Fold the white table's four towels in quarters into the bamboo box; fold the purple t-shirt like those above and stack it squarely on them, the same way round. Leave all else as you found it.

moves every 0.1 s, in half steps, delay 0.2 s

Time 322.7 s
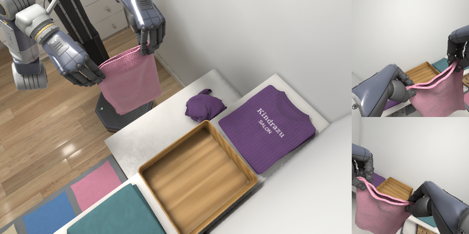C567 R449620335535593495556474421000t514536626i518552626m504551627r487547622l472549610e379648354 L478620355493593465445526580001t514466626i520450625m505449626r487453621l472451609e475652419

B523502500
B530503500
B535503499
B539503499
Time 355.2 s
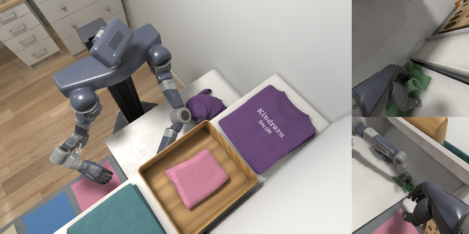C567 R412773289531594486585466460036t515521624i521572625m504572625r487573622l472574609e358798343 L481808254503597477483523596047t515484624i521422625m504422625r487421622l472419609e506768363

Lt500498500i500502500r500501500l500501500
Lt500494499i500504499m500503499r500504499l500504500
Lt500501500i500501500m500501500r500498500l500498500
Lt500497500i500503500m500504500r500505500l500503500
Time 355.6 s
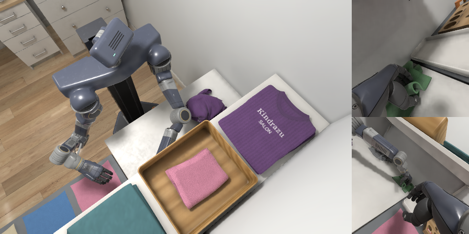C567 R412773289531594486585466460036t515521624i521572625m504572625r487573622l472574609e358798343 L481808254503597477483523596041t515481624i521425625m504424625r487426622l472424609e506768363

Lt500497501i500503501m500504501l500504500
Lt500496500i500504500m500505500l500504500
Lt499500500i501500500m500501500r500503500l500505500
Lt500491498i500505499m500503499r500504500l500505500
Lt501483496i500508498m500504499
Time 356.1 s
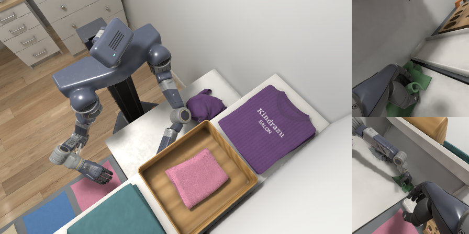C567 R412773289531594486585466460036t515521624i521572625m504572625r487573622l472574609e358798343 L481808254503597477483523596032t515477625i521429625m504430625r487431622l472428610e506768363

Lt502479494i499511497m500506498
Lt501485495i499509498m500505499r500503500l500502500
Lt501491497i500506499m500505499r500503500l500503500
Lr500503500l500503500
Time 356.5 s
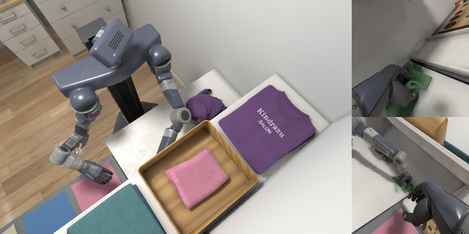C567 R412773289531594486585466460036t515521624i521572625m504572625r487573622l472574609e358798343 L481808254503597477483523596007t516459620i521439623m504435624r487435622l472433610e506768363

Lt501494498i500505499m500503499r500503500l500503500
Lt500493498i500506499m500503500r500503500l500503500
hold
Lt500492498i500507499m500503500r500502500l500502500
Lt500491497i499508498m500504499r500502500l500502500
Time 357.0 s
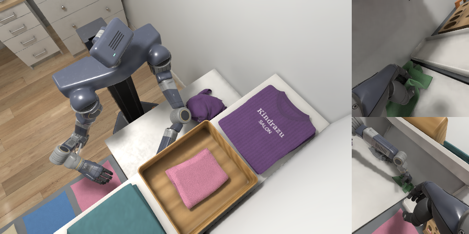C567 R412773289531594486585466460036t515521624i521572625m504572625r487573622l472574609e358798343 L481808254503597477483523596003t517458620i521440624m504439624r487440622l472438610e506768363

Lr500503500l500503500
Lt501490496i499509497m500504499r500503500
hold
Lt501489496m501504499l501501500
Li500510497
Ll500501500
Lm500505499r500501500
Lt501488495l500501500
Lm500505498r500502500
Li500511497m500505498l500501500
hold
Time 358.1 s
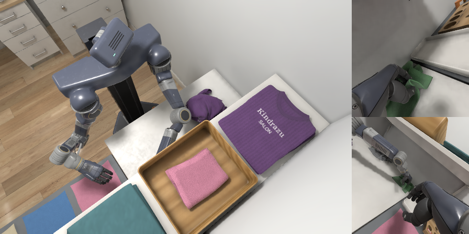C567 R412773289531594486585466460036t515521624i521572625m504572625r487573622l472574609e358798343 L481808254503597477483523596001t517458622i521441625m504442625r487445622l472443610e506768363

Ll500501500
Lt500486495i499511496m500505498l500501500
L502492507r500501499
L505484514l500501500e514494503
L513472524498500500500i499512496m501505498r500501500e528496511
L519460533497498497500t500486494r500501500l500501500
